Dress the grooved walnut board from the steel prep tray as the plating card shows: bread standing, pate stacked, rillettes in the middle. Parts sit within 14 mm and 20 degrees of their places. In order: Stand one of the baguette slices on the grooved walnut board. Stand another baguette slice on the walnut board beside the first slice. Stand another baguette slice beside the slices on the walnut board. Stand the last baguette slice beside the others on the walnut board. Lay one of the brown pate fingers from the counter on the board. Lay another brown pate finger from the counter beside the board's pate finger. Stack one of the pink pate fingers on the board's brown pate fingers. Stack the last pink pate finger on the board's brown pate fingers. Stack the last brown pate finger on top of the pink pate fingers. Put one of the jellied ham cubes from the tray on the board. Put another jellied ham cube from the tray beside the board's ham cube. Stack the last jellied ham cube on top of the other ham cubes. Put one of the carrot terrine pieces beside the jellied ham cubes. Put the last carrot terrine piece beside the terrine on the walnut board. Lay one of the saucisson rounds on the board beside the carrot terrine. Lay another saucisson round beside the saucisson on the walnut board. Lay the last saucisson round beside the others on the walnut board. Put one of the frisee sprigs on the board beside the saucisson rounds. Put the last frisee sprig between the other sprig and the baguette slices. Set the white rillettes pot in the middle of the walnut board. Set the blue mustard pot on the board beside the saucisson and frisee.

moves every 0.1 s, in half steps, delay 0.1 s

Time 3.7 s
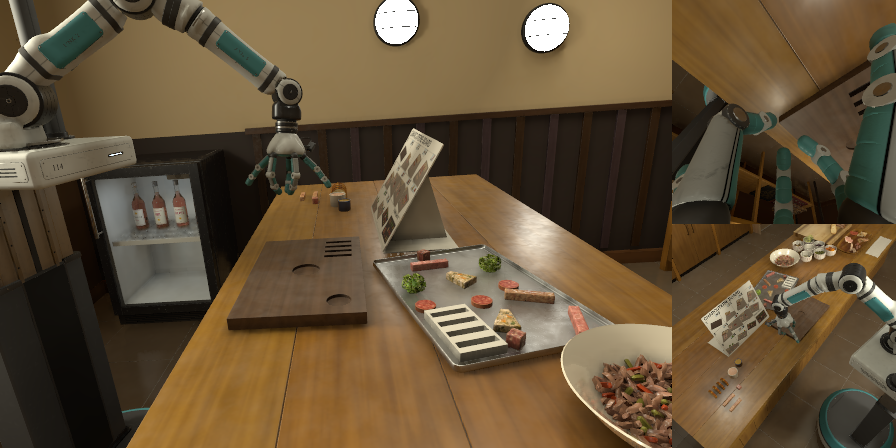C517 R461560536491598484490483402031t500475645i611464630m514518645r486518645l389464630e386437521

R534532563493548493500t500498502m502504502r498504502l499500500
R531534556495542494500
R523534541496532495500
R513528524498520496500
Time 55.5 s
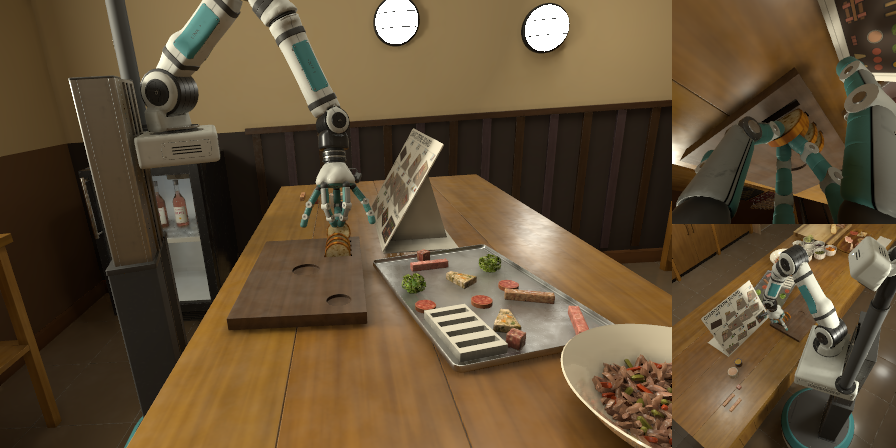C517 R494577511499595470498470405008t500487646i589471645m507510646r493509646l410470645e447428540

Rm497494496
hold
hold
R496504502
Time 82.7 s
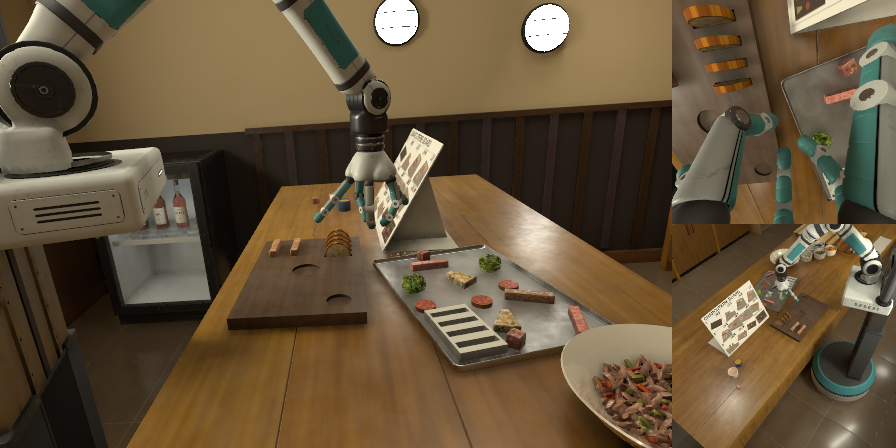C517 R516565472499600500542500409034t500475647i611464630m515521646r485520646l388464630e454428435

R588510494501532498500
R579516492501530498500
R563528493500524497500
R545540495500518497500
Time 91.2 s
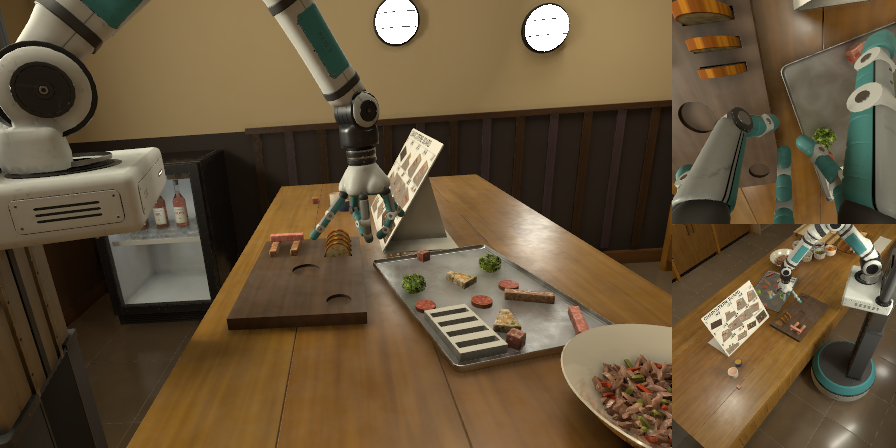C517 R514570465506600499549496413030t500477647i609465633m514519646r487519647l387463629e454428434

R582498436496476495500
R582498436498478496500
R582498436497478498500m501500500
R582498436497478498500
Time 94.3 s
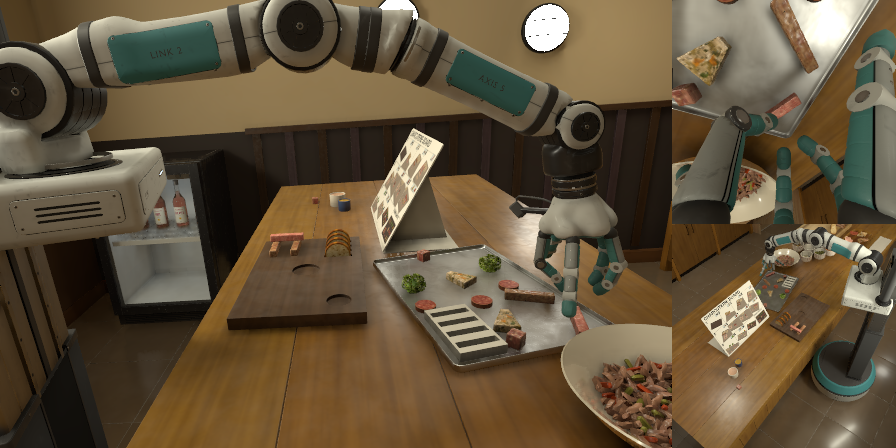C517 R592577408515599495594484470034t500475647i609465633m514520646r485520647l387463629e487477407

R500548497
R500546497
R498540499
R497530500t500502500m499499500r502498500
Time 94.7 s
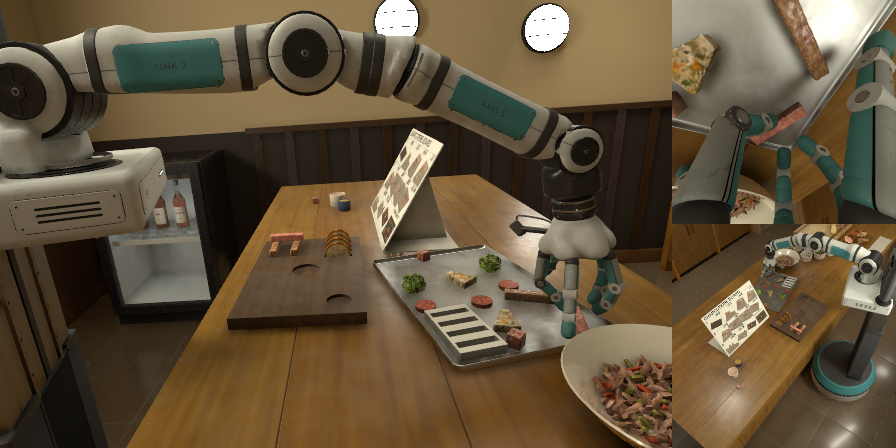C517 R592587407515599495594484470034t500475647i609465633m514520646r485520647l387463629e488486406

R496516499t500505500m497496500r504496500
R497506498t500508500m495493500r505493500
Rt500505500m494492500r503495500
Rt500505500m497496500r503495500
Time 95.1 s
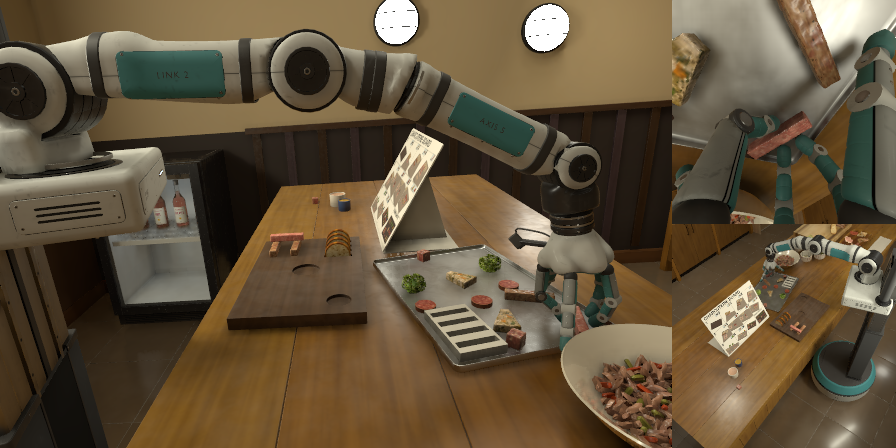C517 R592592407515599495594484470025t500480647i609465633m512517647r488517647l387463629e488491406

Rt500502499m500499499r501499499
R497498500t500504498i503499497m499498498r502497498l501500501
Rt500507496i500499500m497495496r504495496l503501503
Rt500508495i497501503m496494496r504494496l507502506
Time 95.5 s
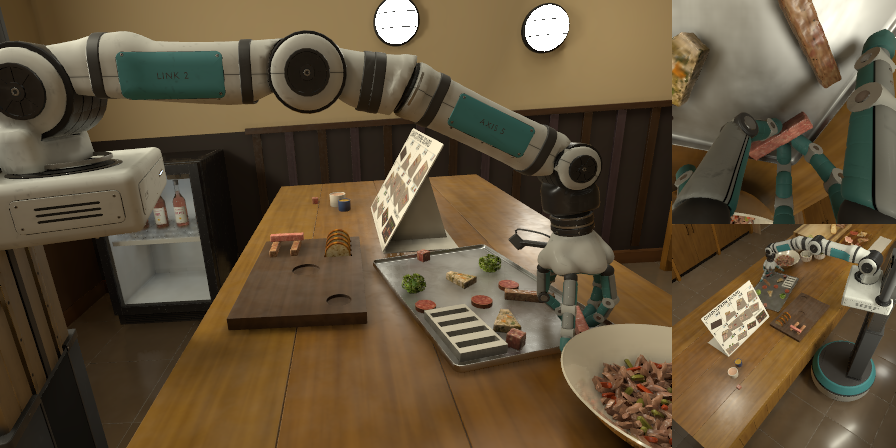C517 R593592407515599495594484470018t500483647i609465633m510514646r490514647l388463630e488491406

R496494499t500508496i495502504l508503507
R496478499i494502505l507502506
R494456501500498500500i494502504m498495498l506502505
R484434508500494500500i495501504
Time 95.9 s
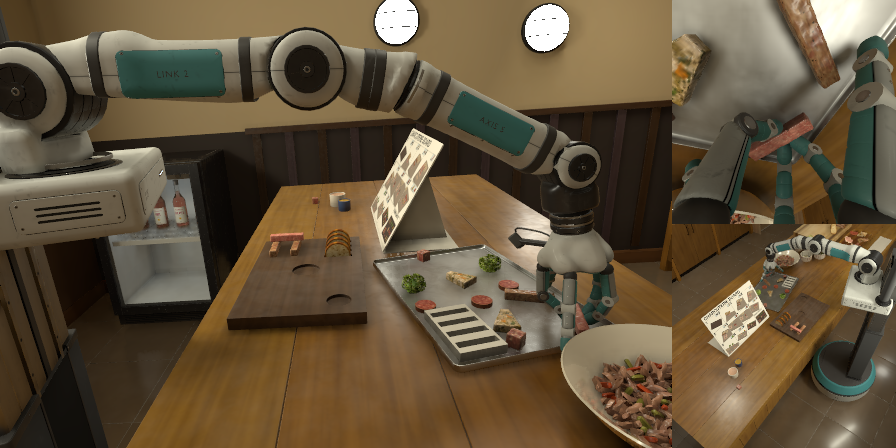C517 R592590407515599495594484470015t500484646i604466637m509513645r491513646l395466636e488489406

R467422519499488502500l503501502
R448426532498480503500i496501503r502495498
R433442543497474505500i498501501l501501501
R421460549497470505500i500501500l503501502
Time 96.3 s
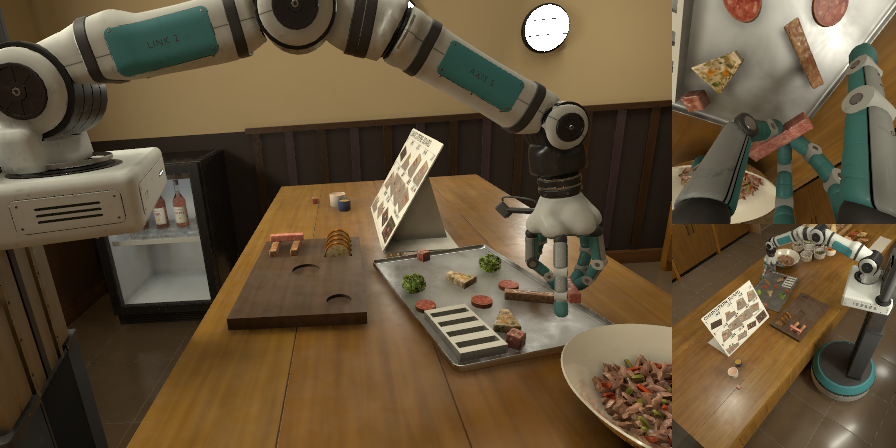C517 R586576412515599496597485479015t500484646i599467640m509513645r491513646l400467640e485468408

R414474552497468505500
R412486555497466505500i503499498r502494497l501500500
R412492555497466505500l501500500
R412496555497466505500l502501501
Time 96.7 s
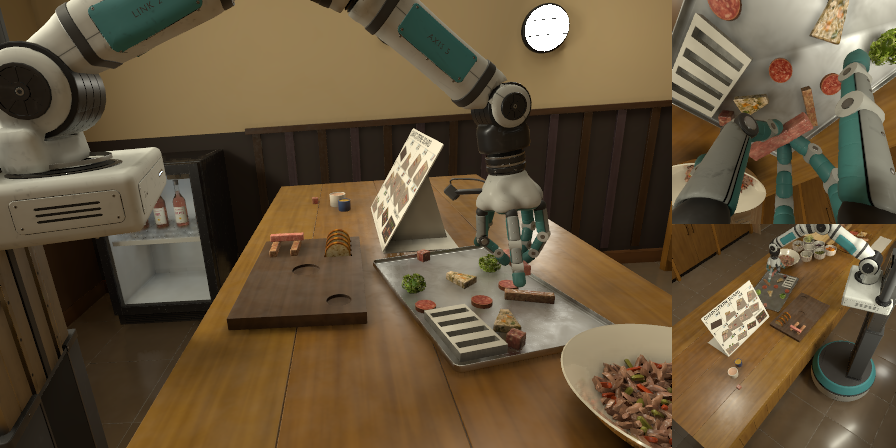C517 R568570423513599496599487504015t500484646i596469643m509513645r491513646l403468641e477448414

R412496555497466505500t500508496l504501502
R412498555498466506500l505502502
R410498554498464506500
R410498554498464506500m499495498l504501502
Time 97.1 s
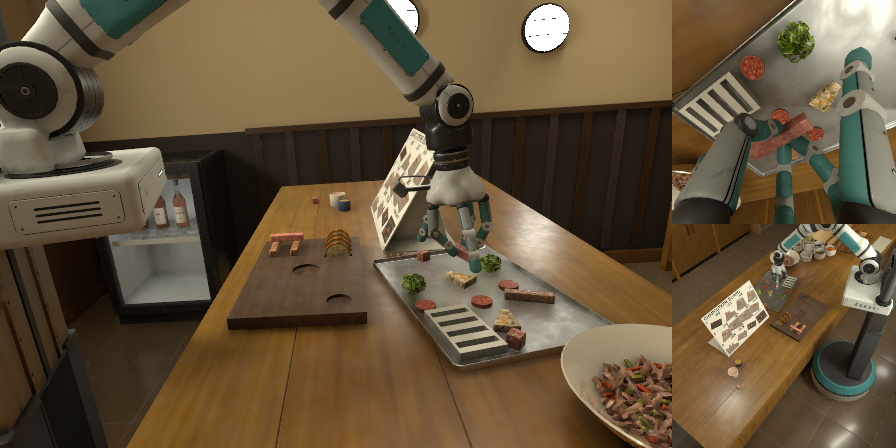C517 R549569436511599497595490530015t500484646i597469642m509513645r491513646l406469643e469438420

R412498555498466506500
R412498555498466506500
R412498555499466504500
R410498554499466504500
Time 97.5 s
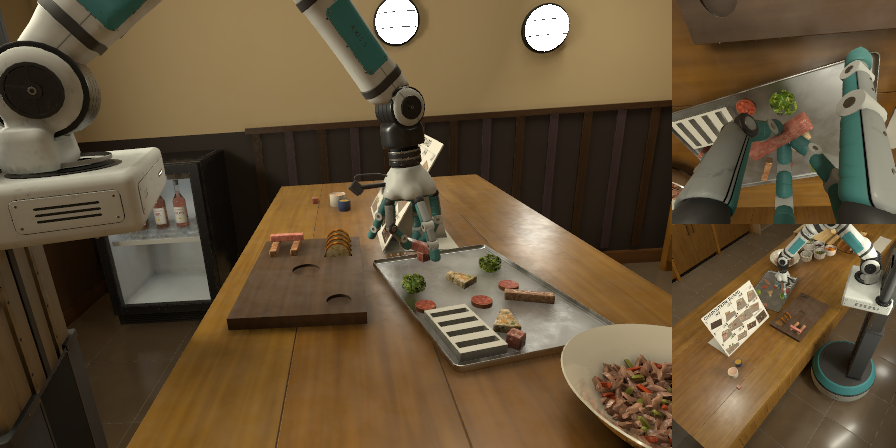C517 R529569449508600497584495554015t500484646i597469642m509513646r491513646l410470645e460430426

R410498554499464504500
R410498554499464504500
R413498554499466504500
R413498554499466504500
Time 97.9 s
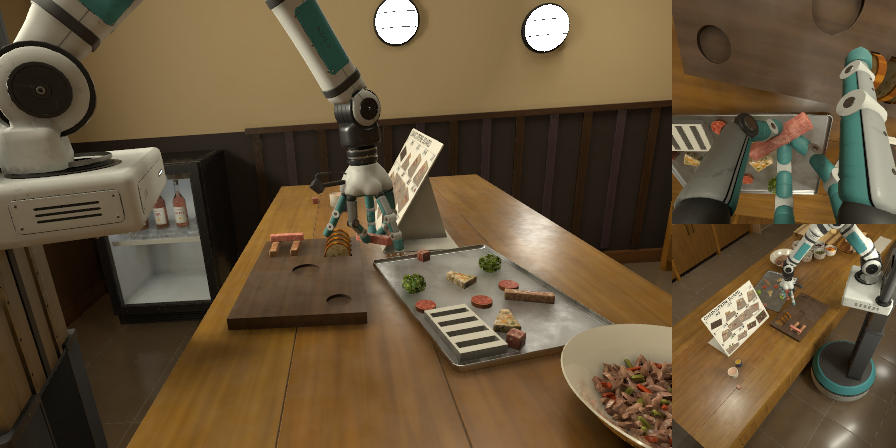C517 R509569461506600498566497575015t500484646i597469642m509513646r491513646l410470645e452425432

R410498554499466504500
R410498554499466504500
R413498554502466504500
R417500551502466504500
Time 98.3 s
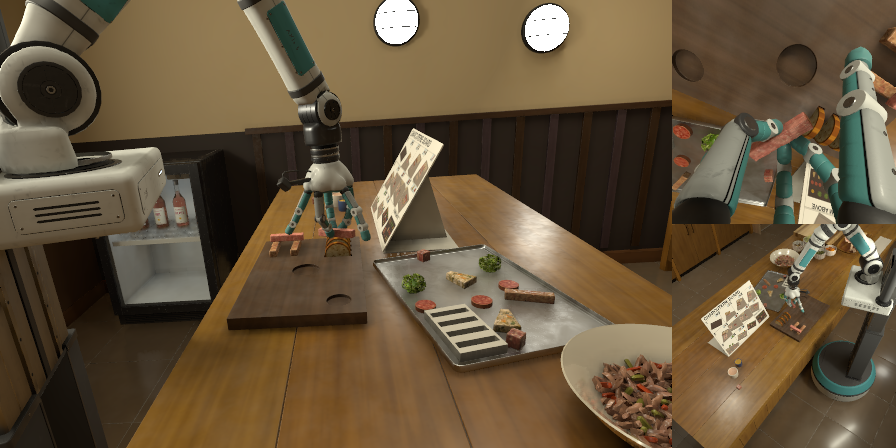C517 R490569474504600498545500589015t500484646i597469642m509513646r491513646l410470645e443422438

R419502548499466504500
R423504546499470504500
R426506546502472504500t500508495r501495498l501501500
R432512540502474504500
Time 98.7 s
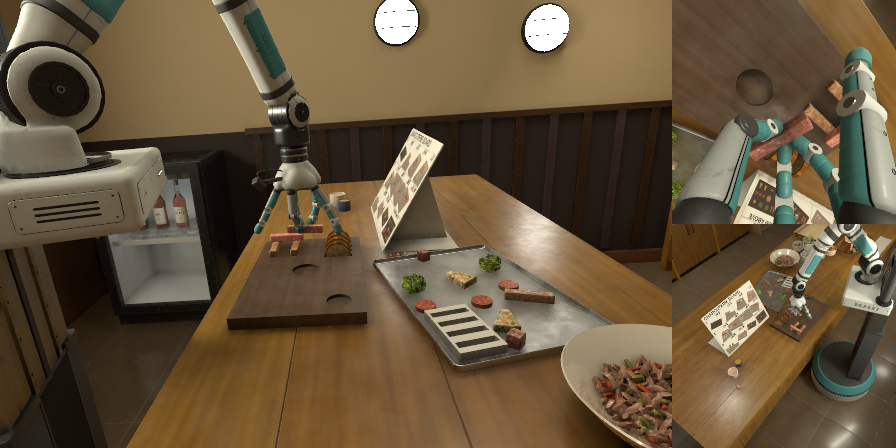C517 R472570485502600499521501598015t500484646i597469642m509513646r491513646l410470645e435421444

R439518535502476504500
R458524524502484501500
R479526512502490501500
R492518501
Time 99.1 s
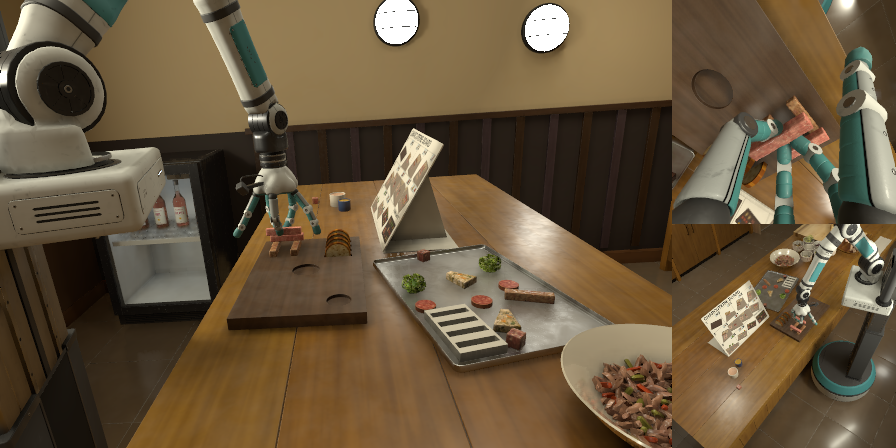C517 R460574493501600499504500600015t500484646i597469642m509513646r491513646l411471645e431423451

hold
hold
hold
hold
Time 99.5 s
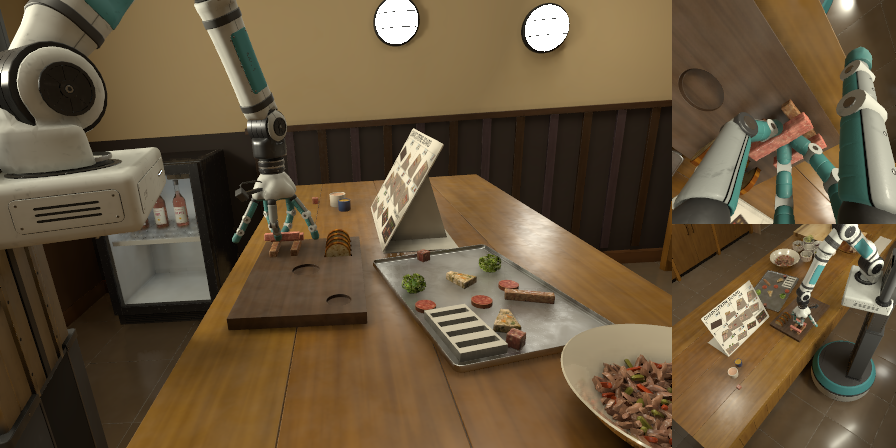C517 R459577494500600500502500600015t500484646i597469642m509513646r491513646l411471645e432425452

hold
R500498497
hold
R500498497
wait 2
R501508496
R502518497t500506497m500496498r501496498
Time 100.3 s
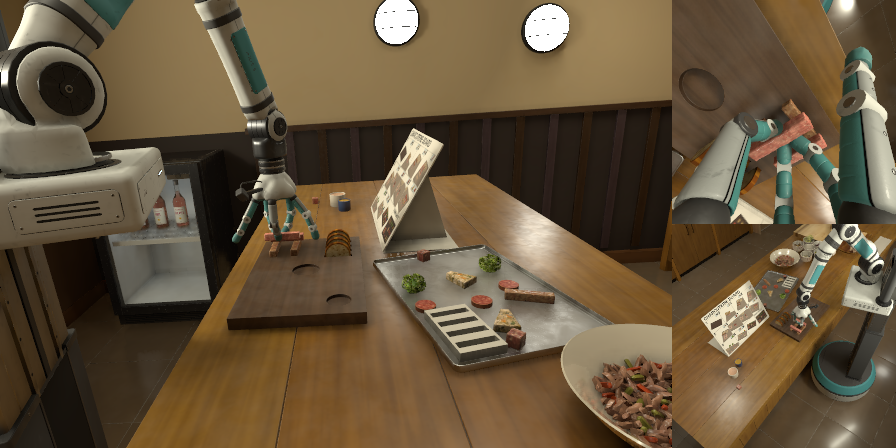C517 R459577494500600500502500600015t500484646i597469642m509513646r491513646l411471645e432425452

R501520498t500502499i501500500m500499499r500498499
R500518497t500499500m500501500r500501500
R500510497r499501500
R500504497t500499499m501501500
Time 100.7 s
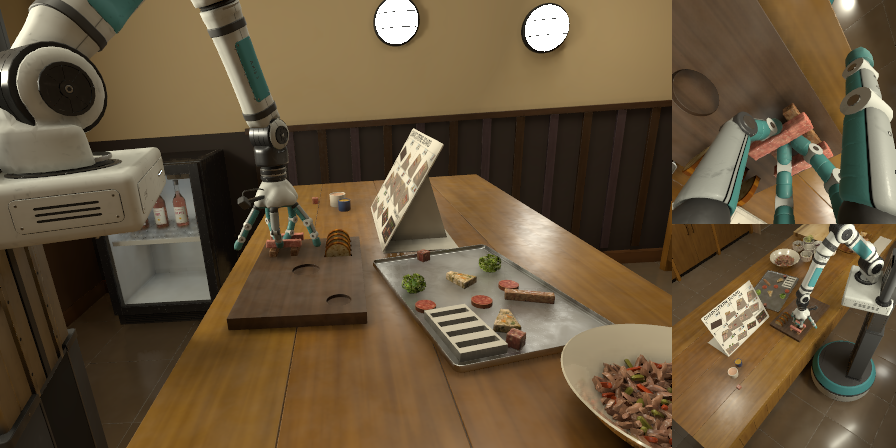C517 R459582494500600500502500600018t500482646i597469642m509514646r491514646l411471645e434428455

Ri499500501r499501500
Rt500497500i500500501m502502500r498502500l498499499
Rt500498500m502502500
Ri504498497r498502500l493498497
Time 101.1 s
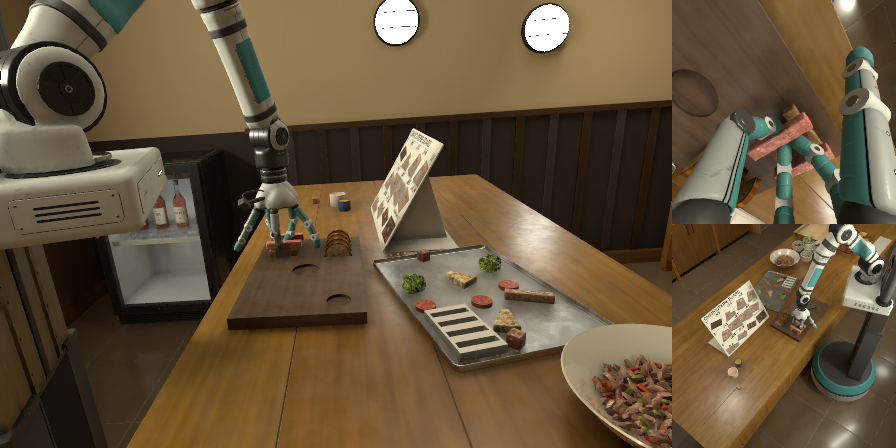C517 R459582494500600500502500600021t500480646i598469642m510515645r489515646l410471645e434428455

R497494498t500499501i506498496m502502501l486495492
R500478497i511496491r499502501l484495490
R505460493t500499501i508497493l487496491
R531452480500502500500i506498495l490497492
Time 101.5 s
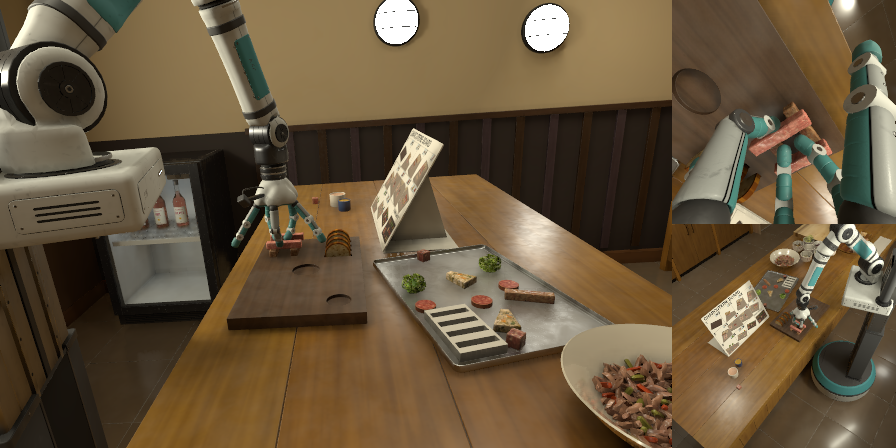C517 R460579494500600500502500600026t500479646i604466637m512517646r488517646l396466637e434427454

R561456465500504500500t500499500i507498494m501501500r499501500
R581468455500506500500i506498495l496498496
R589480450498506499500t500499500
R592490450498506499500
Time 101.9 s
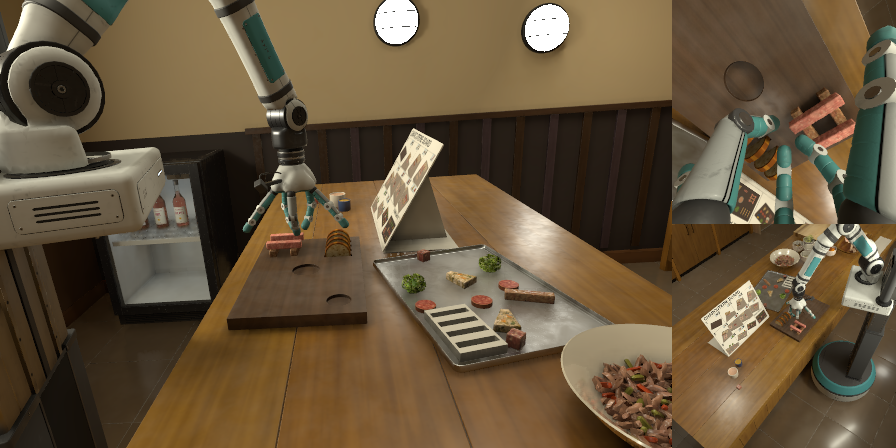C517 R474571486500600500506500600028t500478647i611464630m513518646r487518647l389464630e436422446

R593494451498508499500t500499500m501501500l499500499
R595496449500508500500
R594496447501506498500
R594498447500506497500
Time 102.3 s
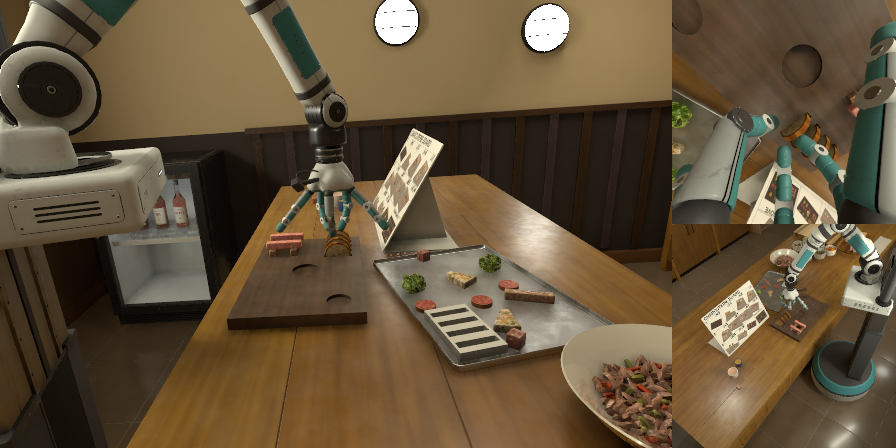C517 R495570476499600500511500599029t500477647i613463629m514519646r487518647l388463629e446425440

R595498449500508497500t500499500r499501500
R593498448498508499500
R593496448498506499500
R593498448500506500500
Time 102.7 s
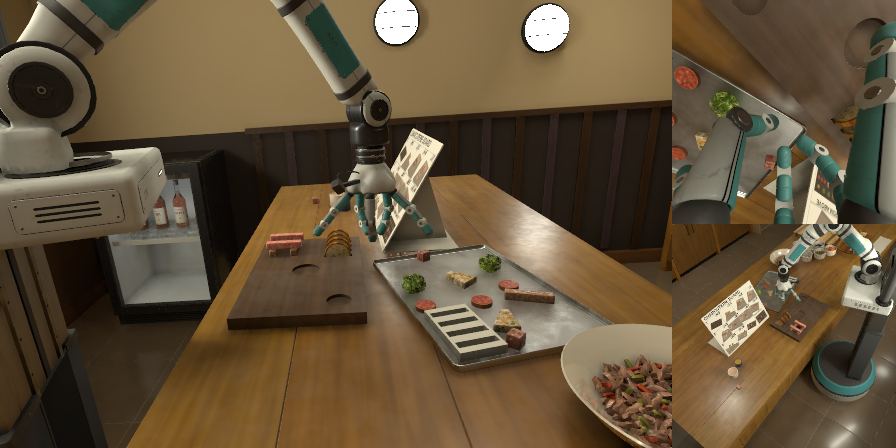C517 R516570465500600500516500599031t500476647i613463629m514519646r486519647l387463629e456429434

R593498448501508498500t500499500m501501500
R596498448500508497500
R596498448498508499500
R593498448500506500500
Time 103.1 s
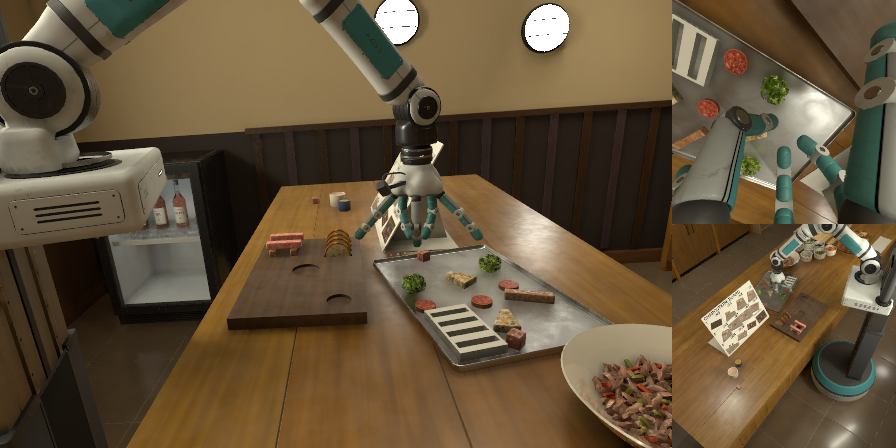C517 R538570454500600500521500598032t500475647i613463629m514520646r486519647l387463629e466437428

R592498450501506498500r499501500
R590498449500508497500
R587500449500508497500
R584502454500506497500
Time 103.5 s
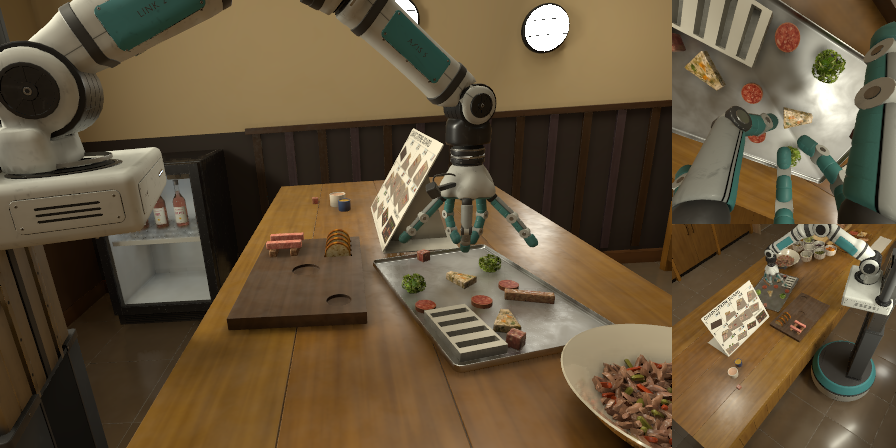C517 R558570443500600500527500596033t500475647i613463629m515520646r485520647l387463629e475448423

R580504456501506498500t500499500m501501500
R575510460500506500500
R567516464498504499500
R548522473500504497500
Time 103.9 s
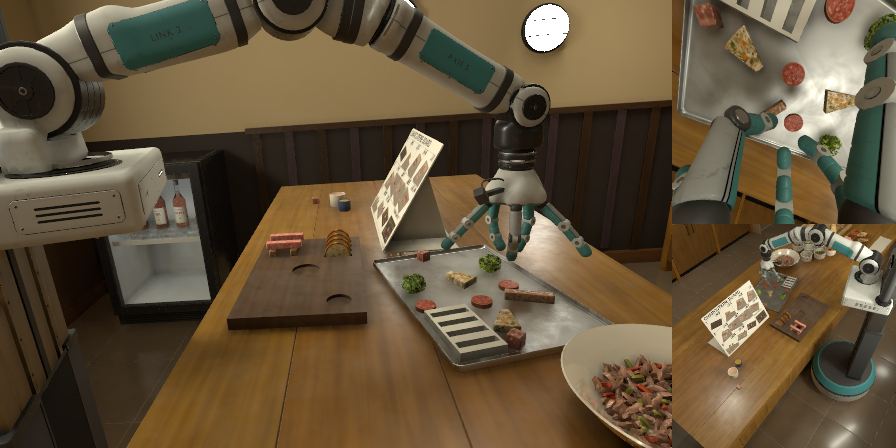C517 R576572434499600500531500595035t500475647i613463629m515521646r485520647l387463629e483465418

R528522481
R513512489
hold
R497498500
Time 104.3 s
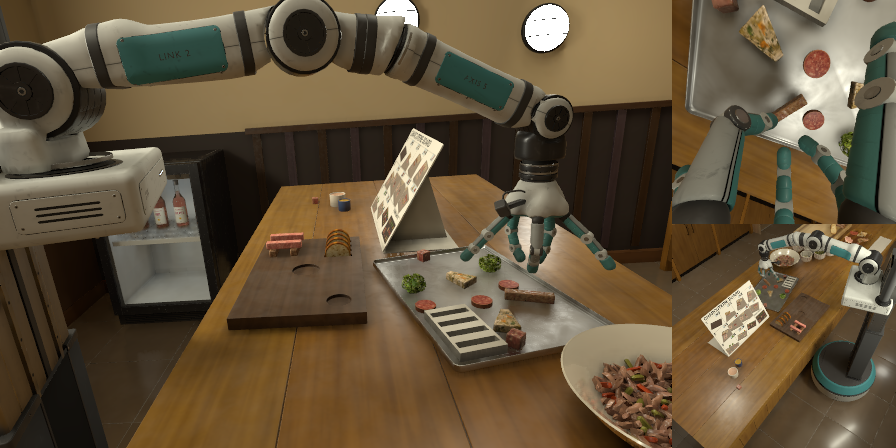C517 R582576431500600500532500595035t500474647i613463629m515521646r485520647l387463629e487478416

hold
hold
hold
R500516497
R500534497502502501500
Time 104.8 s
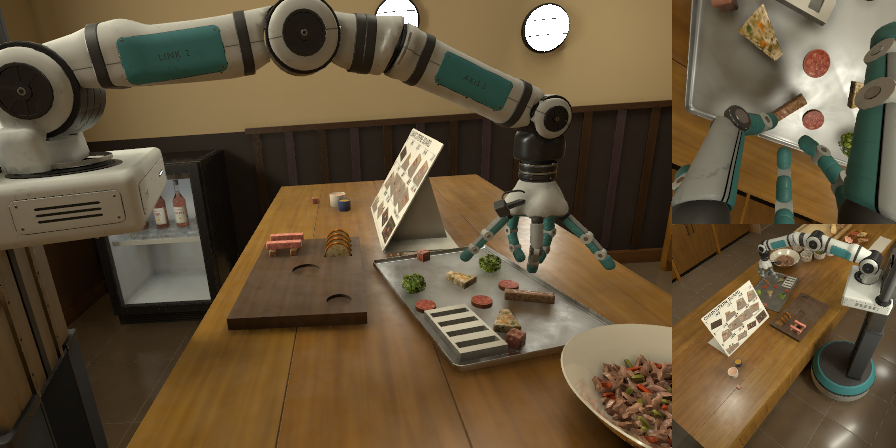C517 R582576431500600500532500595035t500474647i613463629m515521646r485520647l387463629e487478416

R498550496
R501554496500502500500
R498548496
R497534498t500502500m499499500r501498500
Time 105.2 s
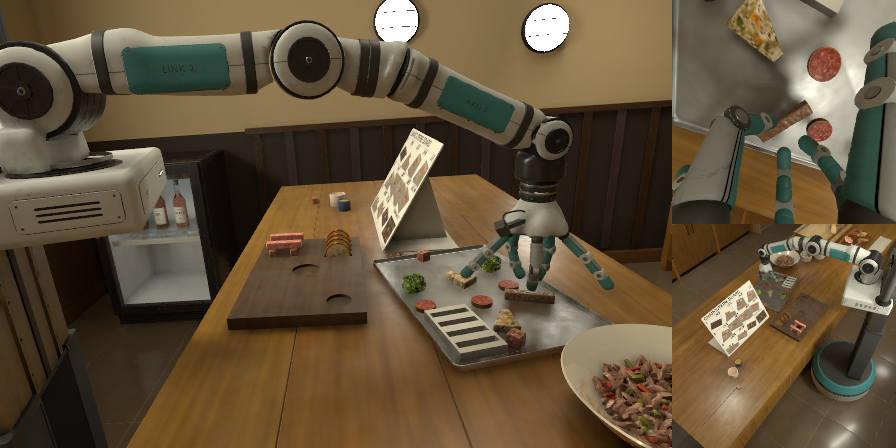C517 R582588430499600500533500594035t500474647i613463629m515521646r485520647l387463629e488491416

R498518499t500505500m497496500r503495500
Rt500508500m495494500r505493500
Rt500510500m494492500r504496500
R496498499t500505500m497496500r504495500
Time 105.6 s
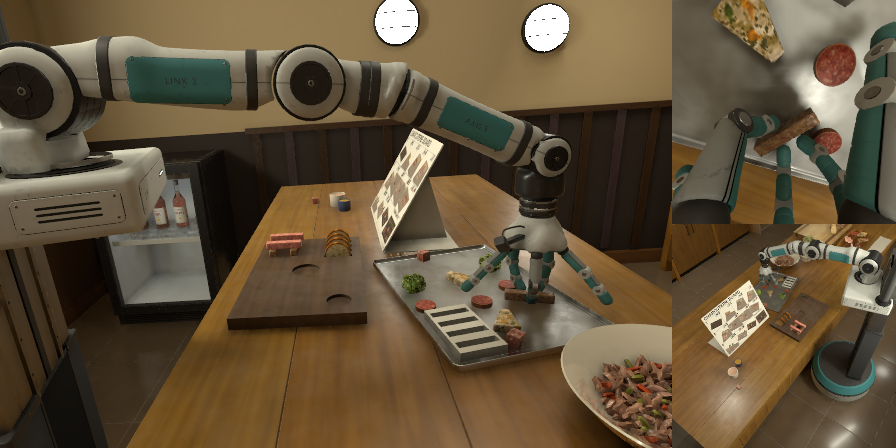C517 R583591430500600500533500594026t500479647i613463629m513518647r488517647l387463629e487494416

Rt500504500m497496500
Rt500502498m499498498r502497498l500500501
Rt500506496i498501502m497496497r503495496l503501503
Rt500509495i494502505m496494496r504493495l506502505
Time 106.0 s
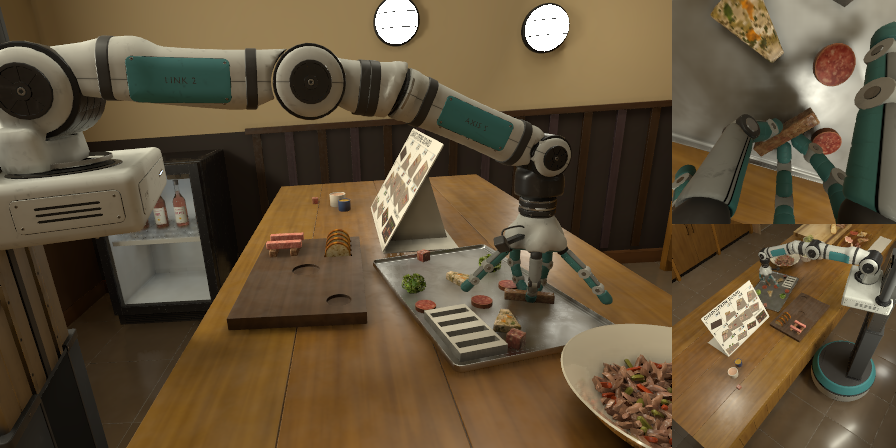C517 R582591430500600500533500594017t500484647i613463629m510514647r490514648l387463629e487493416

Ri494502505l506502505
Ri494502505m497494497r503494497l506502505
Ri494502505l506502505
R494496498i494502505m498494497l506502505
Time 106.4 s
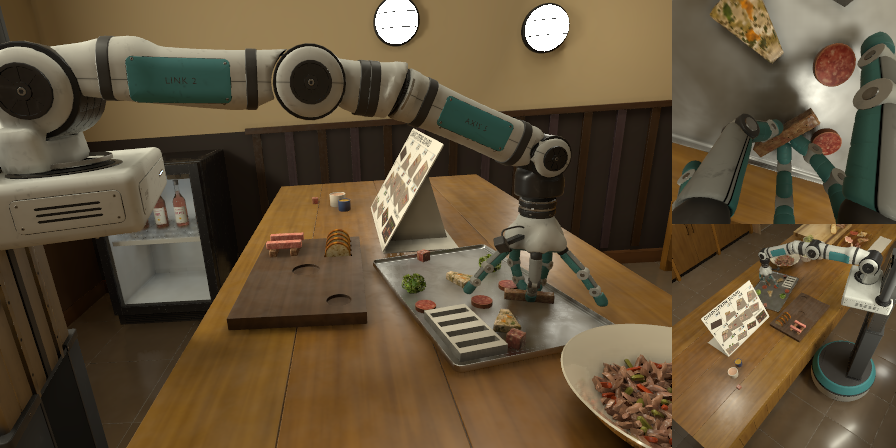C517 R582592430500600500533500594015t500485646i606466635m509513646r491513646l394466635e487493416

Ri494502504l506502504
Ri494502504l506502504
Rl507502504
Ri495502503l507502504
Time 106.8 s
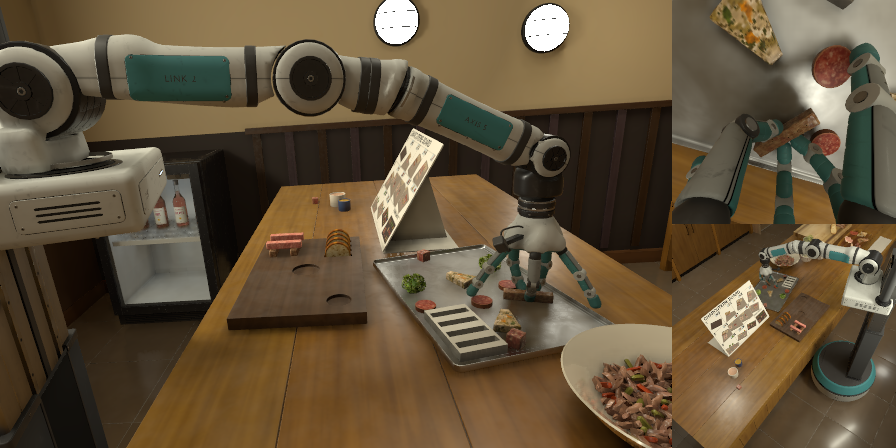C517 R582591430500600500533500594015t500485646i599468640m509513646r491513646l401468640e487492416

R497488498
R497470498i496501502m498494497l505502503
R492446501500502500500
R483426507500504500500i497501501r502493496l503501501
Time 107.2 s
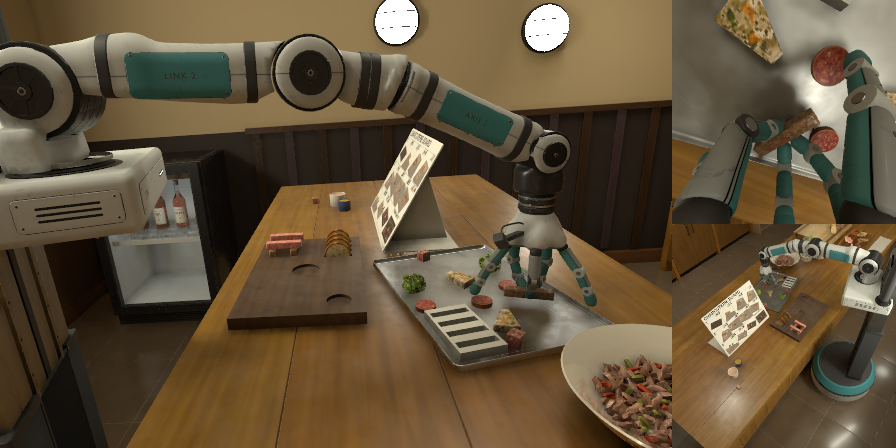C517 R582589430500600500533500594015t500485646i594470643m509513646r491513646l408470644e487489416

R470416515500508500500
R451422524500514500500i497501501m499494497
R437436534500518500500
R424452542502522501500
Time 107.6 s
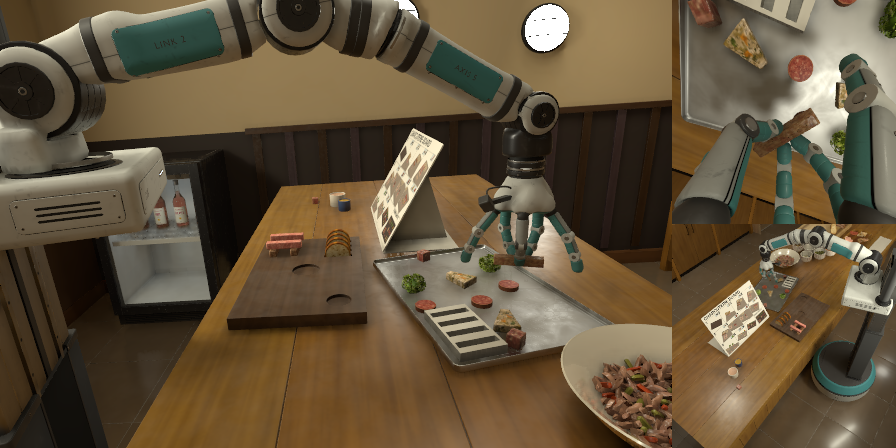C517 R576573434500600500540500592015t500484646i591471644m509513646r491513646l411471645e484467418

R416468546500524503500
R413480546499524502500
R412488548499526502500
R411494550502526501500t500509495i499500501r501494498
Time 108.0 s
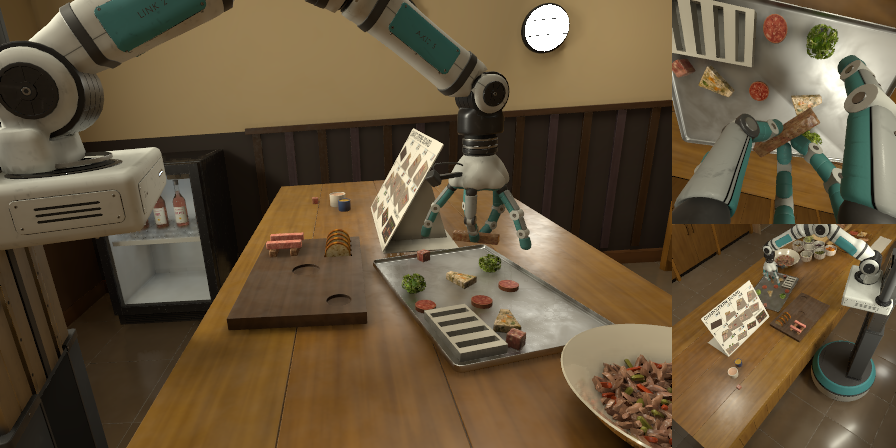C517 R558565444501600500555500583015t500484646i590471644m509513646r491513646l411471645e475447422

R411496550502526501500
R411496550500526503500
R412498548500526503500
R410498547500526500500
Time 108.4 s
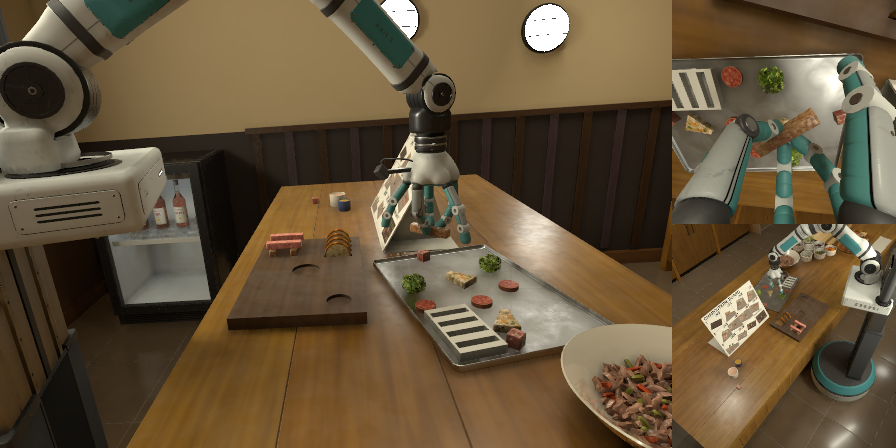C517 R539565455500600500571500571016t500485646i589471645m510513646r491513646l411471645e465436428

R409498548500526500500
R411498550502524501500
R412498548502524501500
R412498548502526501500
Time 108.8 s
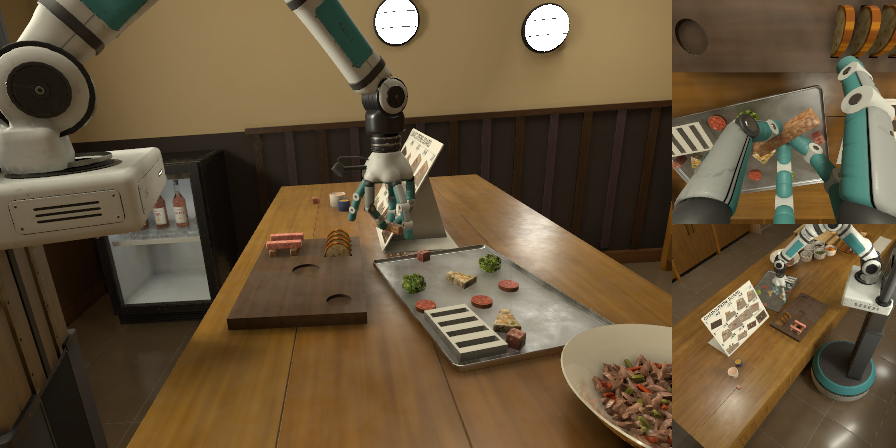C517 R519565467500600500583500555015t500485646i589471645m510513646r491513646l411471645e456429433

R412498548500526500500
R411498550500526500500
R409498548502526501500m500494498r501493497
R413498546502526501500
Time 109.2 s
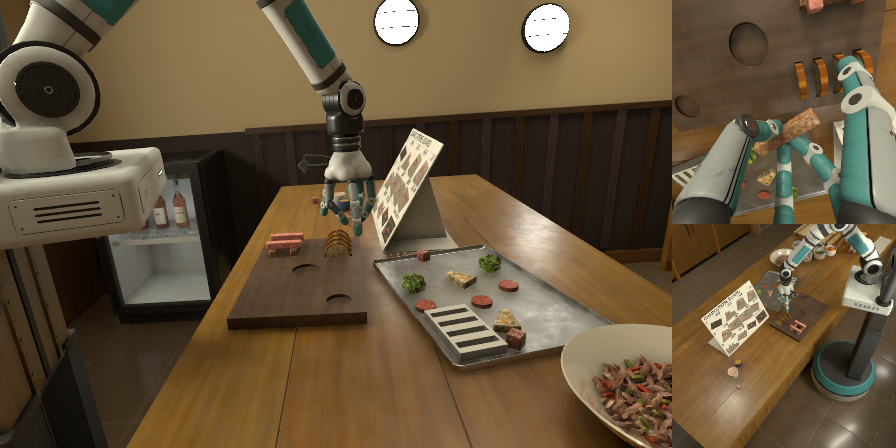C517 R500565478501600500593499537015t500485646i589471645m510513646r491513646l411471645e447424438

R416498546502524501500
R419500545502524501500
R421502542500524503500
R422504541502522501500
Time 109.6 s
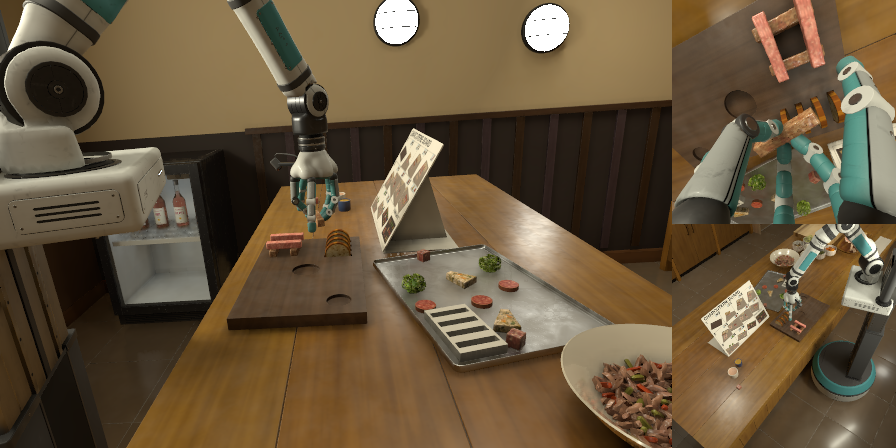C517 R481565489501600500598499519016t500485646i589471645m510513646r491513646l411471645e438422443

R429510538500520500500
R436516535500518500500
R450522526502514501500
R468526514502508501500
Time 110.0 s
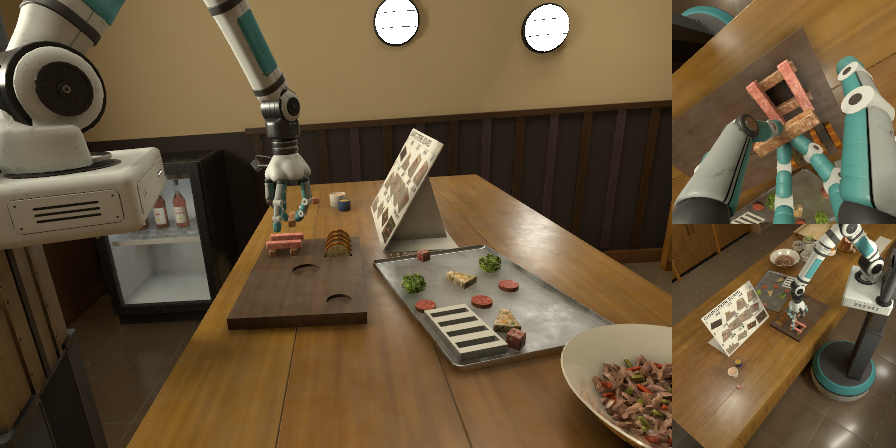C517 R466568498501600499600499503016t500485646i589471645m510513646r491513646l411471645e432422449

R485522504502504501500
hold
R500500497
hold
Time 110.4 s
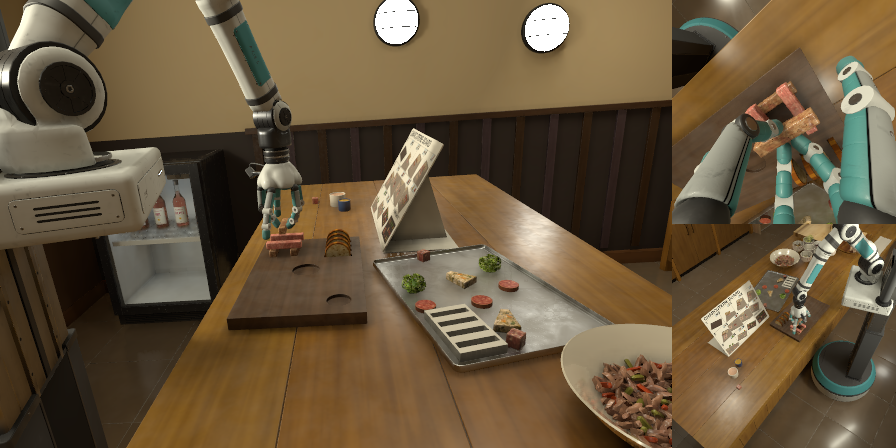C517 R462572500500600500600500499016t500485646i589471645m510513646r491513646l411471645e431424452

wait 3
R500498497
hold
R500498497
hold
Rr500492497
R498500496
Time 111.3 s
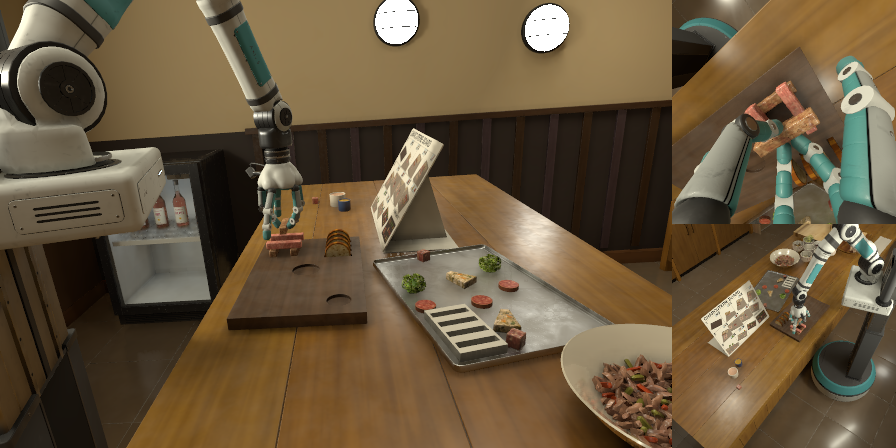C517 R462572500500600500600500499016t500485646i589471645m510513646r491513646l411471645e431424452

R496508495
R494516491t500507496m500496498r500494497
R496518492t500502499m500499499r500498499
R498516496t500499500m500501500r500501500
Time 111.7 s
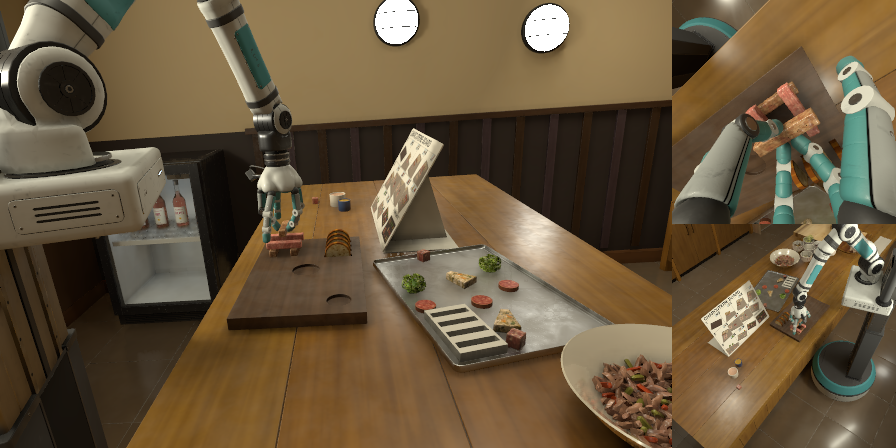C517 R461574500500600500600500499016t500484646i589471645m510513646r490513646l411471645e432425453

R498510499m501501500
R497504498r499501500
Rt500500499m501501500
Rt500497500m502502500r497502500
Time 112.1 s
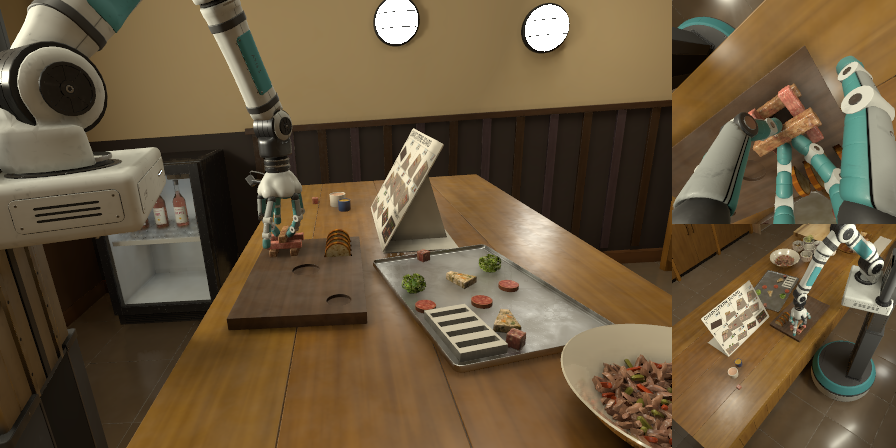C517 R461577500500600500600500499019t500483647i589471645m510514646r490514647l411471645e433427455

R500498497t500496500m503503500r497503500
Ri503499499m502502500l497499499
R500496497i513496492l488496493
R500478497t500499500i513496492l484495490
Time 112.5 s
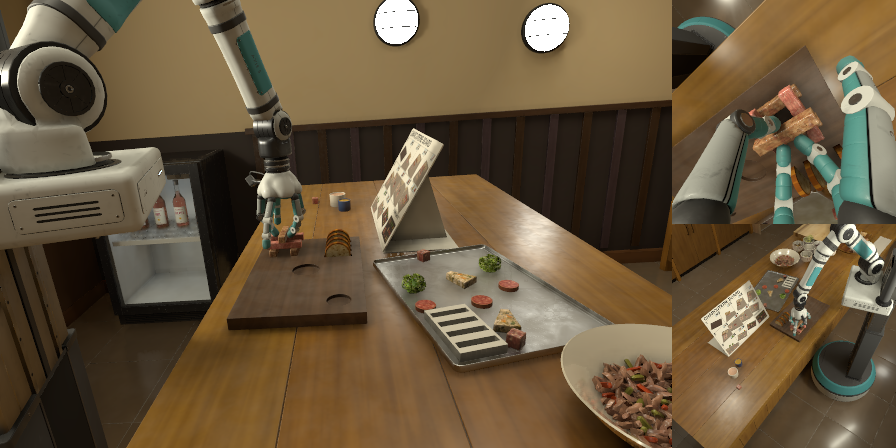C517 R461577499500600500600500499026t500479647i590471645m512517646r488517646l410471645e433427455

R504460491500502500500i513496492l485495490
R525454469500510500500i512496491m500501501l488496491
R548458446500518500500t500499500i510497492r500501500l492497494
R563470432500522500500l495498496
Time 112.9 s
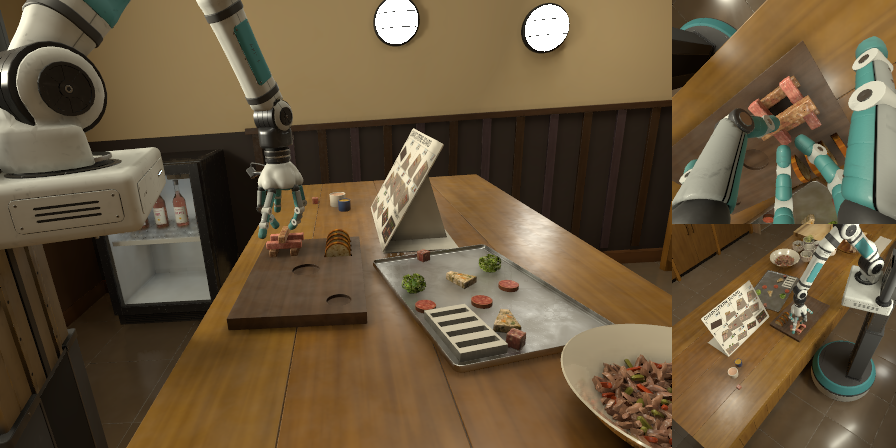C517 R463571497500600500600500496027t500478647i606466635m513517646r487517647l393465634e432423450

R568482425498524499500
R572490423498526499500l499500499
R572494423500526500500i501500499m501500500
R570496422500526500500
